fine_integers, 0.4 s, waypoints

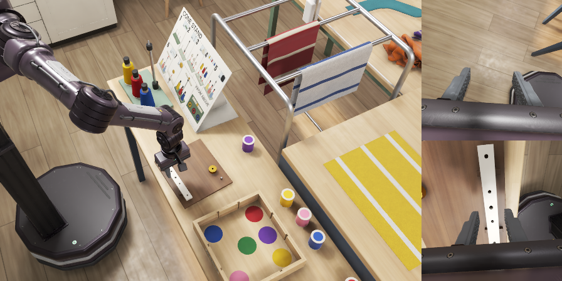R 305 -525 73, 0 0 -100, -98 17 0, 38. L 228 477 133, 42 0 -91, 0 -100 0, 64. Base. Camera -126 -1197 1327, 39 44 -81, 74 -67 0
30520,-52454,7275,-20174,24072,40,3800,22778,47718,13325,-30664,31,-6810,6415,0,0,0

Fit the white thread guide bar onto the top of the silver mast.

30609,-52309,3088,-20089,24141,67,3800,22850,47719,13303,-30677,30,-6808,6415,2,-1,2
